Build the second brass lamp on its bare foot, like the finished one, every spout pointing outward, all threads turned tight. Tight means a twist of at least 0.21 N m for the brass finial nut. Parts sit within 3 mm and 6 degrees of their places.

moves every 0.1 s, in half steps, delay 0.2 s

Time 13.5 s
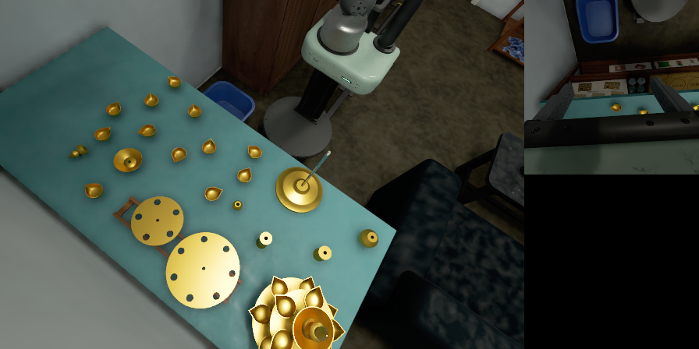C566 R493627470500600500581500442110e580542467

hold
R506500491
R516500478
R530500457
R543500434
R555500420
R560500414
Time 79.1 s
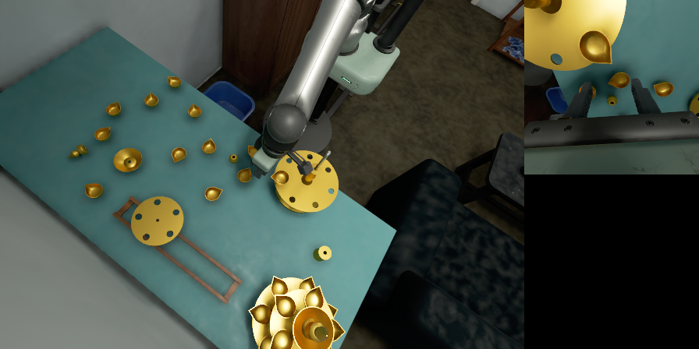C566 R526672328499600502435501424055e565576400

R400516531479540486500
R399516529479540489500
R398516531480540490500
R396516529478540491500
R396516532477540493500
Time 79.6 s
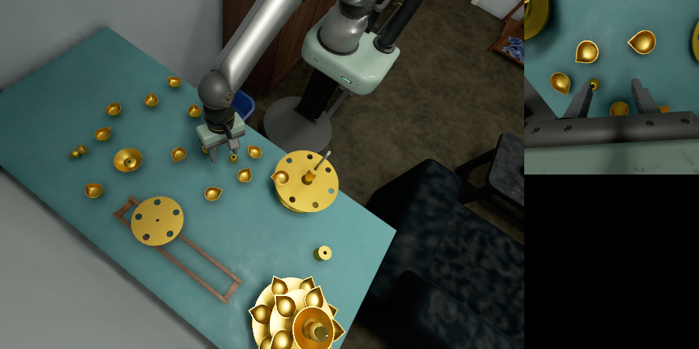C566 R501677336510598484413501450055e546580409

R395514530475540494500
R395514530476540495500
R395514530476540498500
R395514530476540501500
R390514531477540503500e454536545
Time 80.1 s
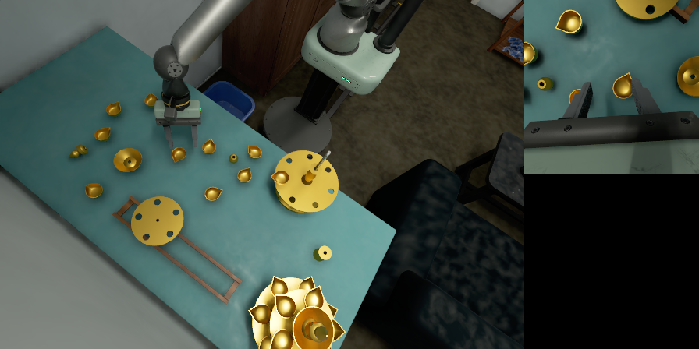C566 R468681345504590457400501491055e531587420

R390514531476540505500
R390514534475540507500
R390512534476540508500
R390514534477540510500
R396512532480538510500
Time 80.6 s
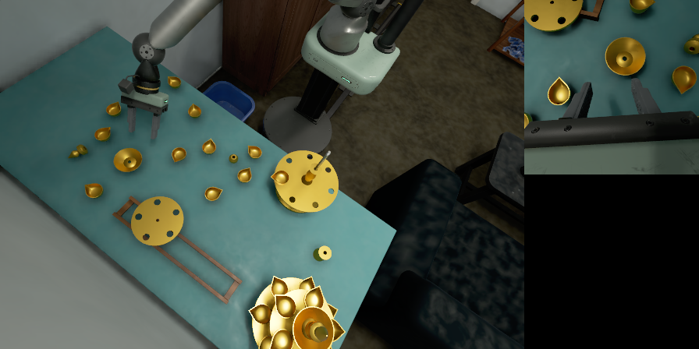C566 R438685355481578440405500530055e519598431

R403510531483536511500
R426508522486526511500
R453506514490516507500
R476502505495510504500
hold
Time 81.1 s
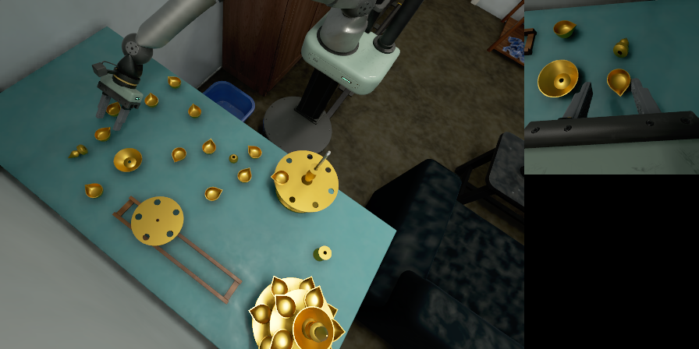C566 R413688363456565438418499558055e512611437

hold
hold
hold
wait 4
R498508494
R494516489
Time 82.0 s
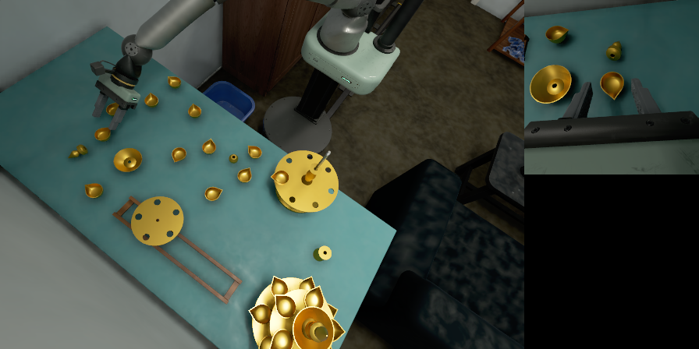C566 R411688363454564439420499560055e511613437

R491530484
R485534484
R485536481
R487530483
R489520489
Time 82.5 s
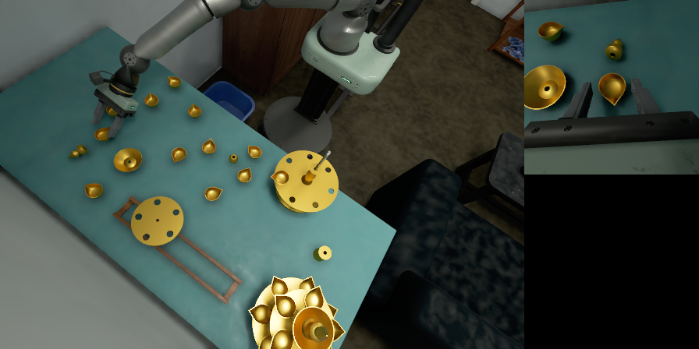C566 R409695359454564439420499560055e511621433

R495512494
R498504497
hold
hold
hold
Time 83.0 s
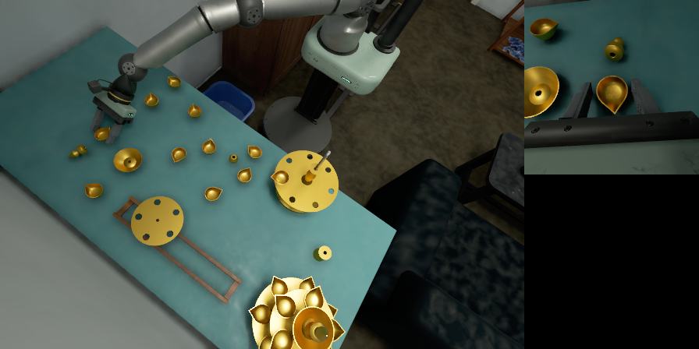C566 R407699357454564439420499560055e511631430

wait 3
R500500503
hold
R500500500
hold
R500500500500500500460
R500500500500500500460
R500500500500500500460
R500500500500500500490
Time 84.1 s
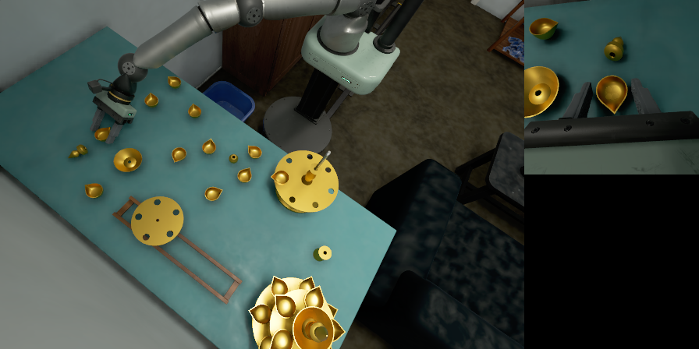C566 R407699357454564439420499560047e511631430

R500500500499500498490
R500500500499500498490
hold
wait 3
R500490500
R503478500
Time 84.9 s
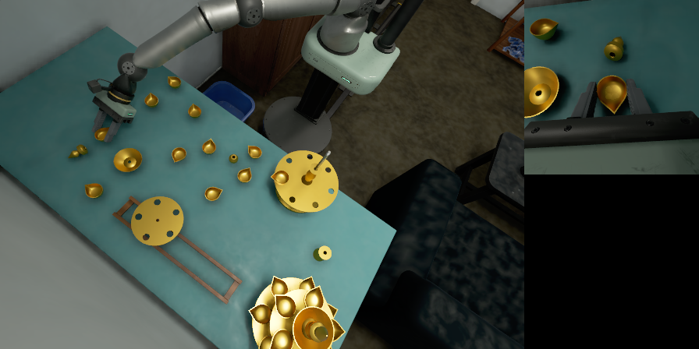C566 R407699357454564439420500560041e511631430

R516462498501496502500
R534454494500492500500
R561456491500484500500
R585462486500476500500
R601464483500472500500
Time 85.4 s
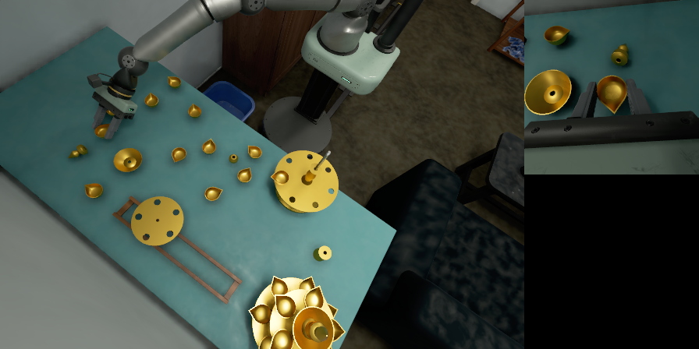C566 R409693357455564438419499558041e511621432

R609466482502470499500
R611468480500470497500
R609468482499470498500e512448541
R611470483499468498500e514454537
R611472483502468499500e516458528
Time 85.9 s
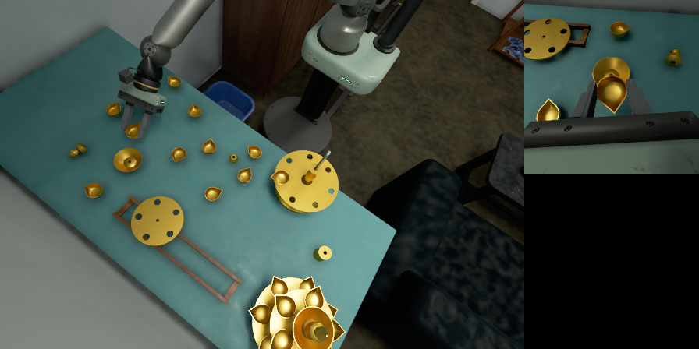C566 R438681352472564428407499536041e514598443

R611476483502470499500e517462522
R611482483499470498500e516468518
R613492484499470498500e513476513
R613498484500470500500e510482510
R613498484500470500500
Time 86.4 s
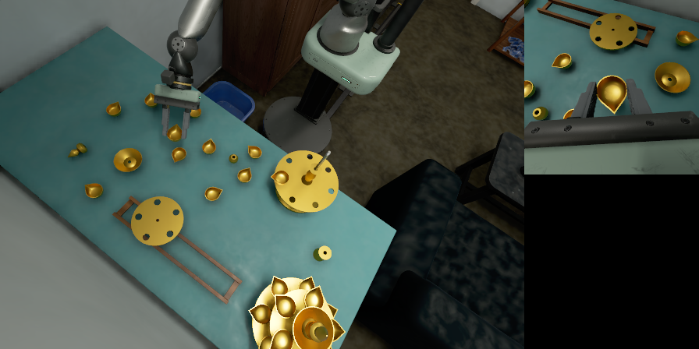C566 R469674347494564424400499508041e519587451

R613500484500470497500
R615500485502470499500
R613500486500470500500
R613500486500470500500
R613500486500470500500
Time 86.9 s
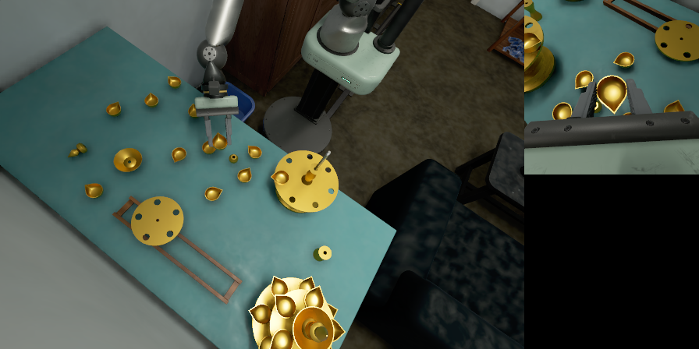C566 R501674343516565425402499479041e522582452

R615500485500470500500
R610500486500470497500e506498478
R609500487500472497500
R598500490500474500500
R574500491500480500500
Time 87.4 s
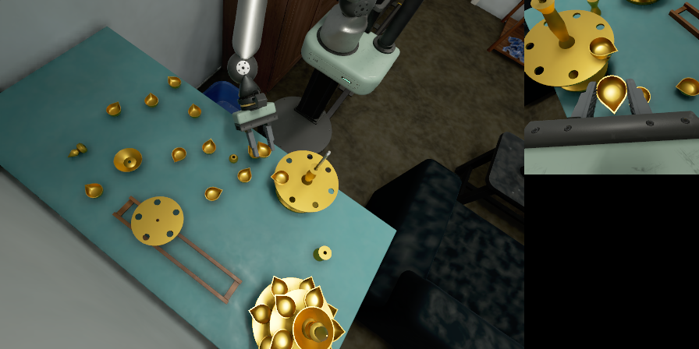C566 R532674339536564433412500452041e525579447

R546500495500488500500
R522500499
hold
hold
hold
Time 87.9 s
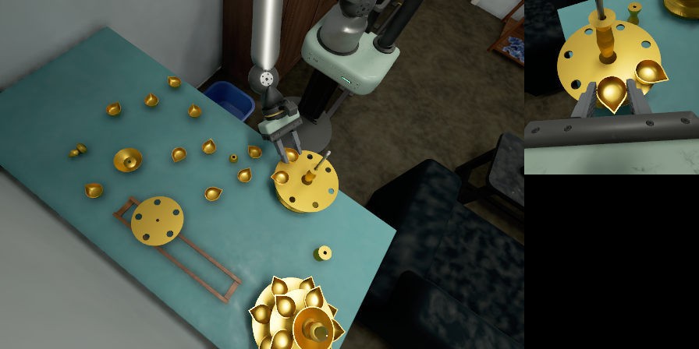C566 R550674337546564439421499439041e527579442

R500502500
R499506498
R499508498500498500500
R498510501
R500510500
R500510500
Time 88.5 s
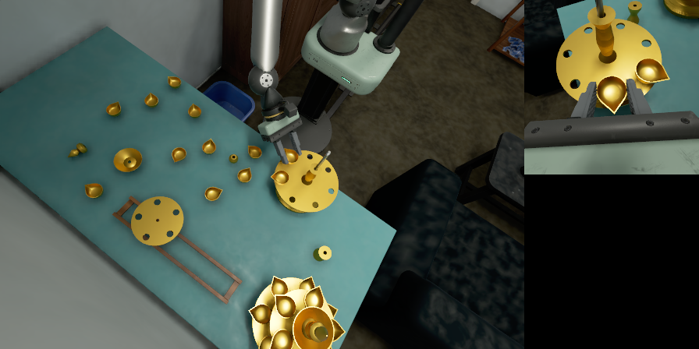C566 R550675337547564439421499439041e526580442

R500508500
R500506500
hold
hold
hold
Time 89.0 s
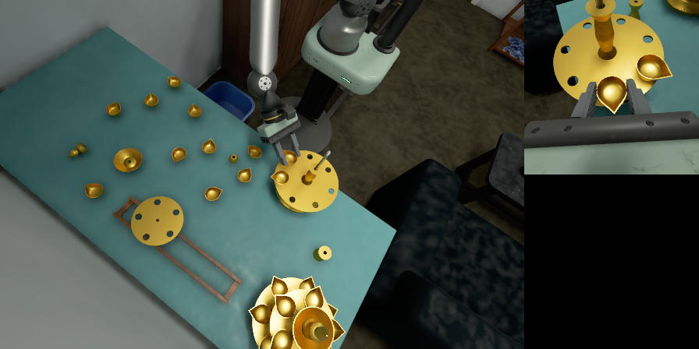C566 R550678337547564439421499439041e525581441

R500500500500500500515
hold
hold
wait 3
R496492505
R491484512
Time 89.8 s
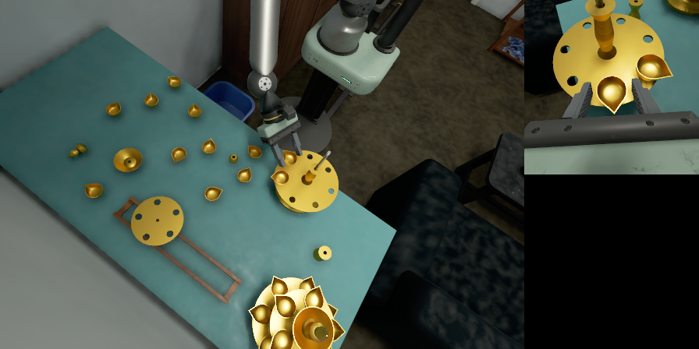C566 R550678337547564439421499439056e525581441

R484472515503498500500
R473468513505492504500
R460474503510480513500
R447486490516466521500
R435496474522454529500
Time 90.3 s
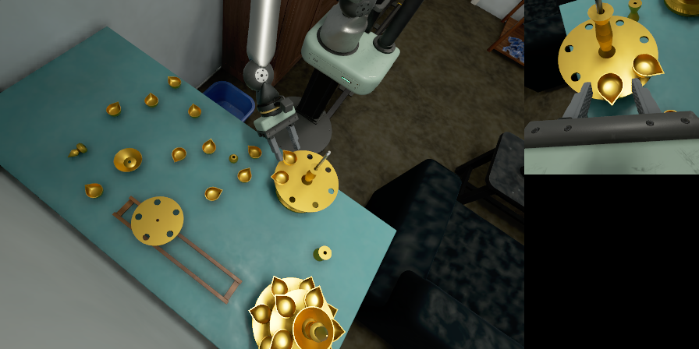C566 R546672340547566442423499436056e528576443

R423504466525448536500
R418508459523446540500e515552401
R417512458520444543500
R418522459514444545500
R423532458510444545500
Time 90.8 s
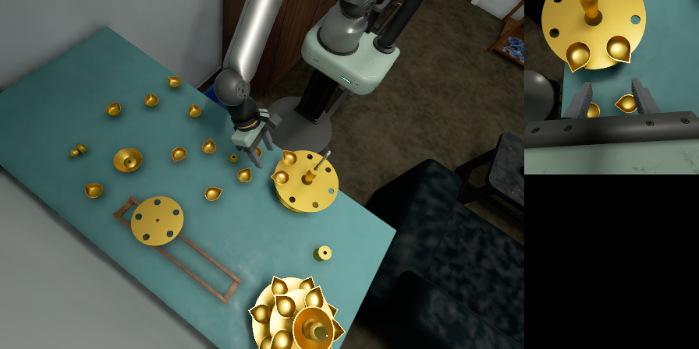C566 R527671333543587477457497410056e536581421

R422544461504444548500
R426554459498444547500
R431554460494446545500
R438550462493450540500
R454536470493464530500
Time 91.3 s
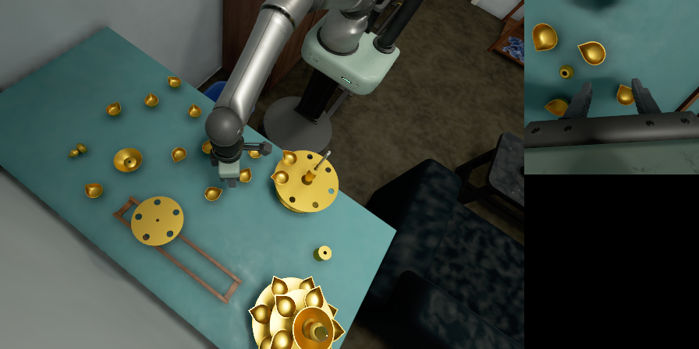C566 R505680322508600497511497401056e540597401

R471524479495476519500
R487514490496488511500
R495506496
hold
hold
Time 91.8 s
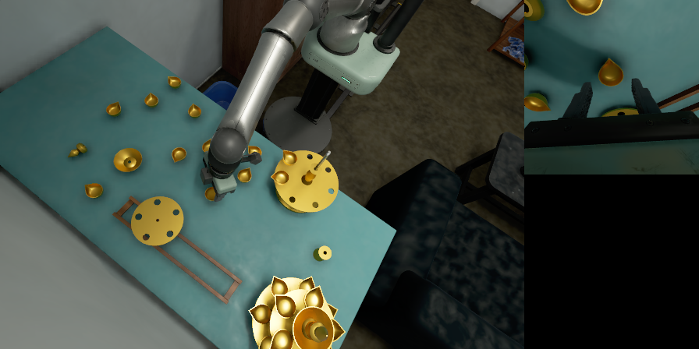C566 R494689315485599492540498408056e542603397

hold
hold
R500512500
R497526500502498499500
R496540498
R496544498
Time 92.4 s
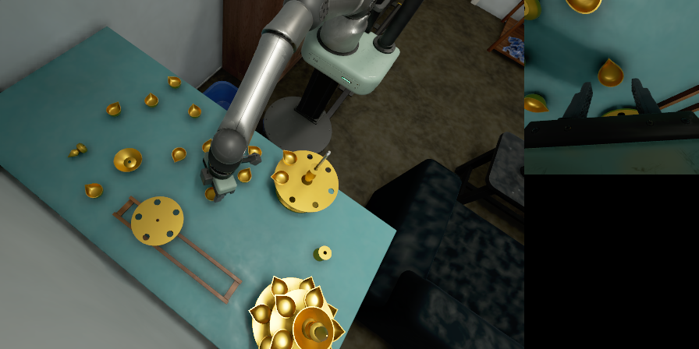C566 R494691315485598491540498409056e542603397

R497534500
R497522500
R499510498
hold
hold
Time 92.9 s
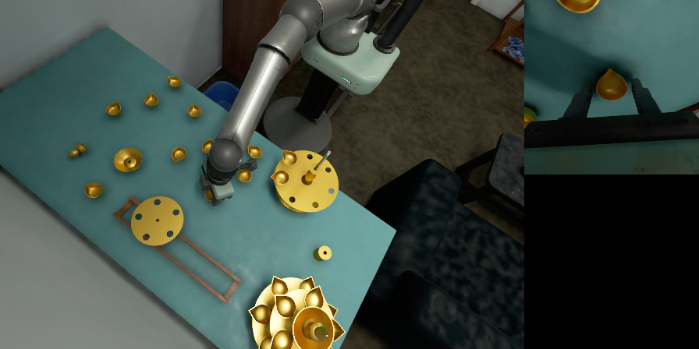C566 R493699315485599492541499409056e541610395

R500500500499500498460
R500500500499500498460
R500500500500500500460
R500500500500500500490
R500500500500500500490
R500500500500500500490
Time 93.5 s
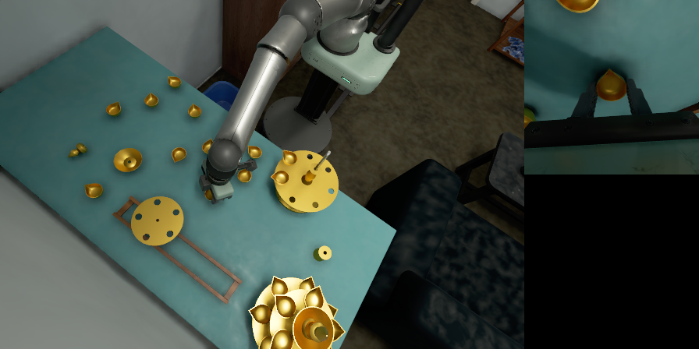C566 R493700315486599491541498409040e540610395

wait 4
R500490500
R502476499
R514460495500504500500
R529450488500508500500e514468502
R554448479500514500500e527466492
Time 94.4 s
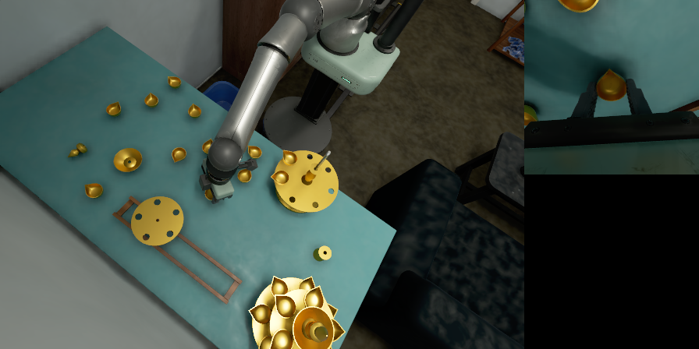C566 R493697315486599491541498409040e541608395

R572452470500520500500e542468483
R586454464501522502500e550472477
R589454462500524500500e553476474
R593458464500526500500
R594464468500526500500
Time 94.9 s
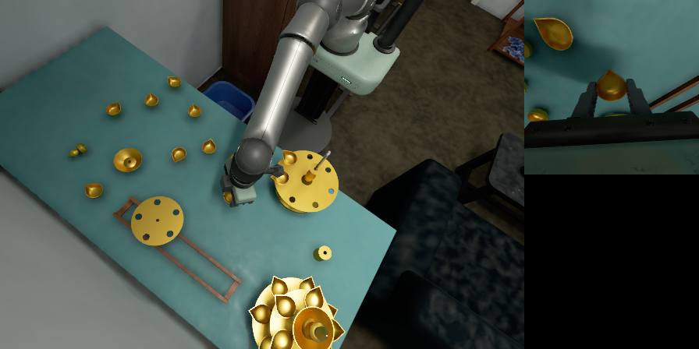C566 R509684308484598494527498404040e550599393

R599474477502524499500
R603484487502524499500
R606492494500524500500
R610496502500524500500
R608498503500524500500
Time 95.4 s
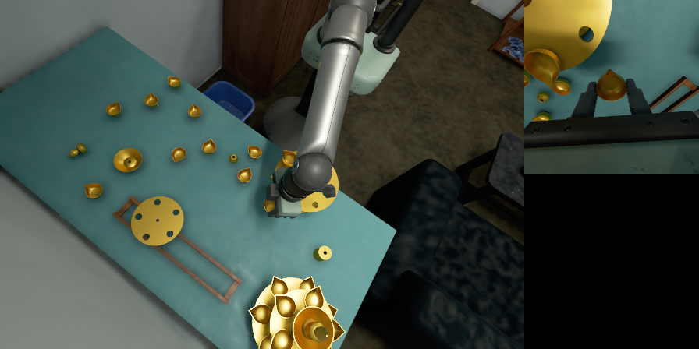C566 R537675300483599498502498400040e566594387

R609500504500526500500e549482495
R603500512502526499500
R589500525502524499500
R571498546500522500500
R549498563500522500500
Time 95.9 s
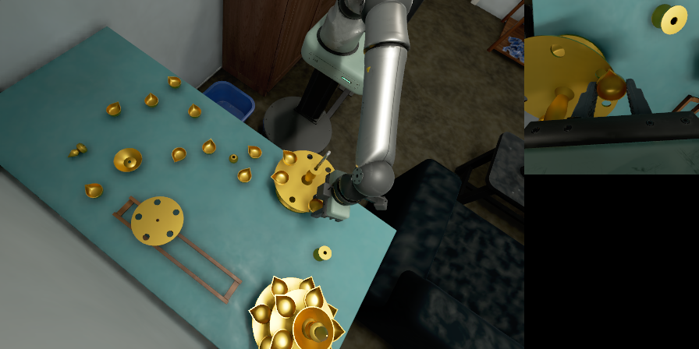C566 R566675302483599502478498402040e580587386

R529498558499516498500
R514500542502510499500
R504500522502506499500
hold
hold
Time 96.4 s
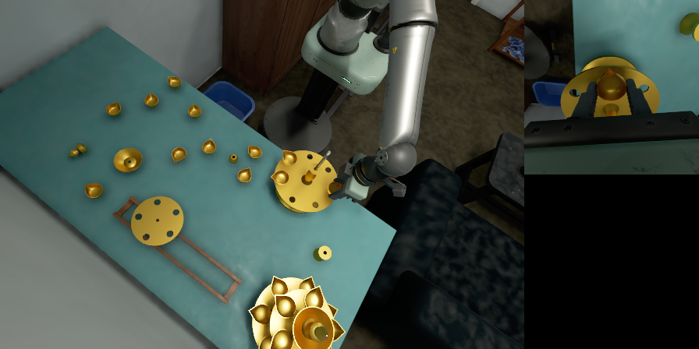C566 R579675316484599505462498408040e587575393

hold
R500500500
hold
R502502499
R500506497500500503500
R500510497
R500510497
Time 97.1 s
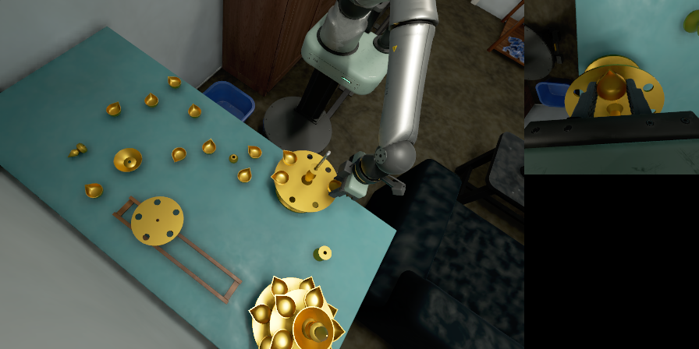C566 R579675316484599505461498408040e587575393

R499510498
R500510500
R501508502
R500506500
R500504500
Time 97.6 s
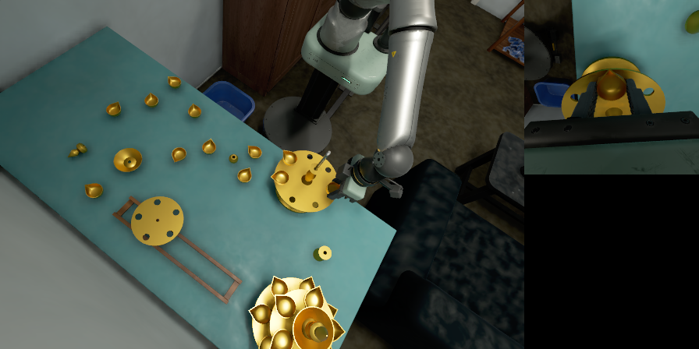C566 R579678316483598505461498408040e587576392

hold
hold
hold
R500500500500500500515
hold
hold
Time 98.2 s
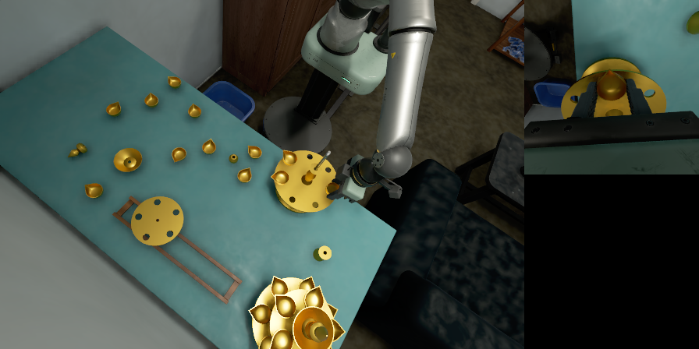C566 R579679316483598505461498408040e587577392

hold
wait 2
R502490499
R502478499
R499464496500502500500
R490458490500506500500
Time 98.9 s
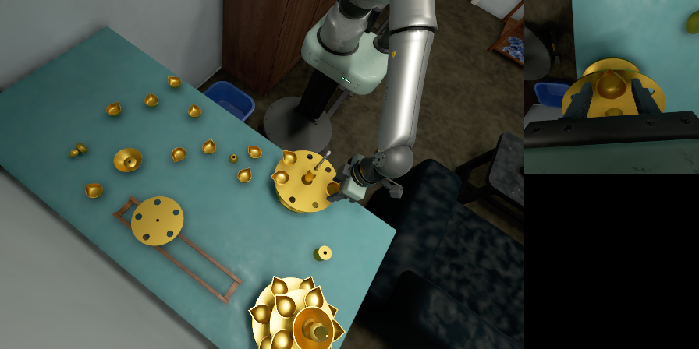C566 R579677316483598505461498408055e587576392

R466470478499512498500
R440486468499520498500
R420502461500526497500
R410512458499530496500e452562467
R401518460496534495500
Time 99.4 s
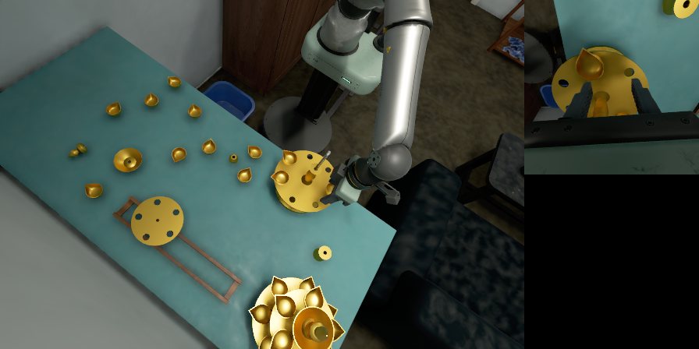C566 R570670310485599506450498413055e585578391

R399518467496536498500
R400516478496536498500
R400518491498534497500
R399518509498534497500
R401520525496534498500
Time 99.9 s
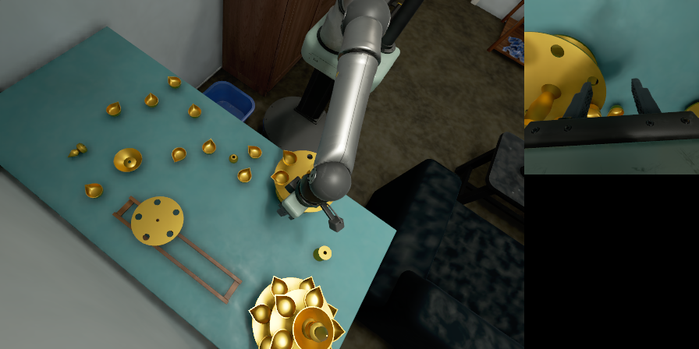C566 R542674301491599508424498435055e572597383

R401520535494532499500
R405520540496532498500
R406520545496534498500
R407520549496534498500
R406520552496534498500
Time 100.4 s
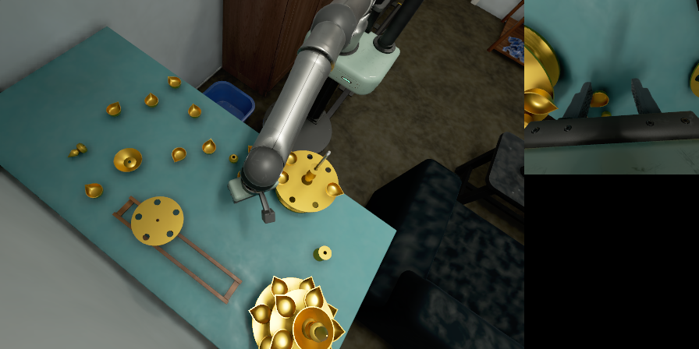C566 R515680310496600507407499463055e558605385

R409518552496534501500
R411516558496534501500
R415516560496534498500e450508536
R416516564496534498500
R418516568496534501500
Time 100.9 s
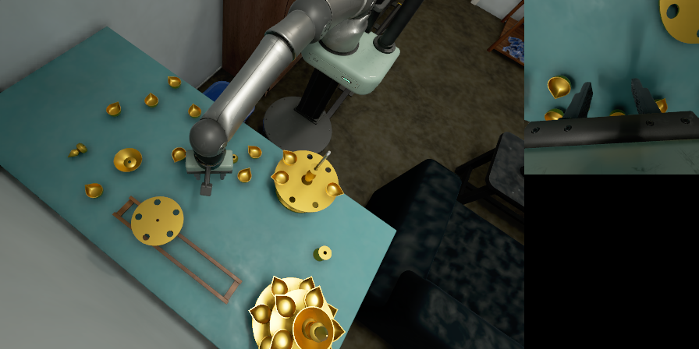C566 R492684323498600504400499492055e545607393

R426512567496530501500
R433512564497528500500
R449510549498522501500
R469506532498514501500
R487502515
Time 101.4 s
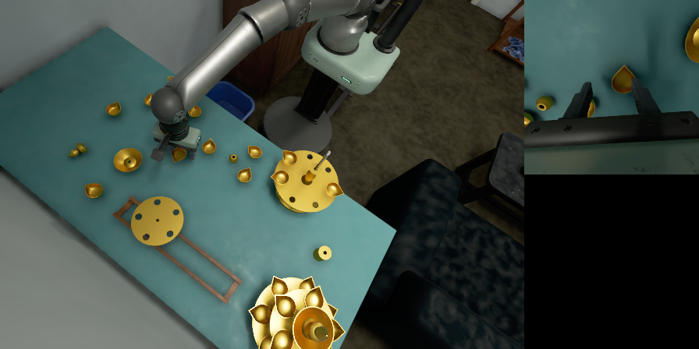C566 R469689343500600500403500525055e533608403

hold
hold
R500500500
R500502500
R500512500
R498526501
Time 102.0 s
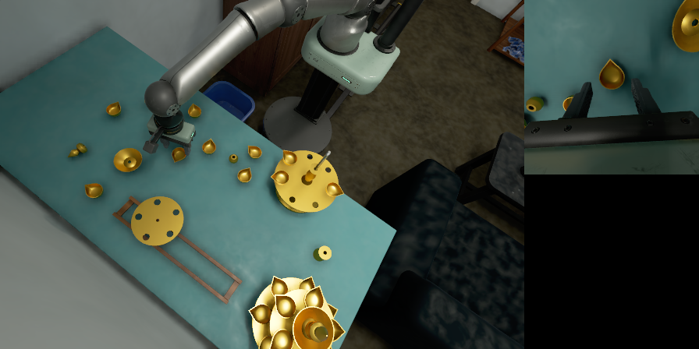C566 R466689346500600500404500529055e531608405

R498540501
R498546501
R500536500500498500500
R500522500
hold
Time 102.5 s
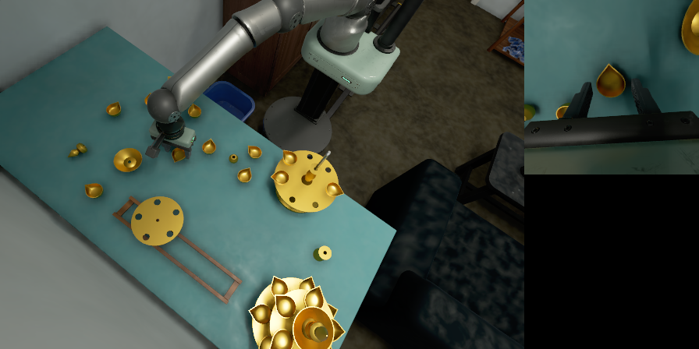C566 R466697346500600500404500529055e530612404

R500504500
hold
hold
R500500500500500500460
R500498500500500500460
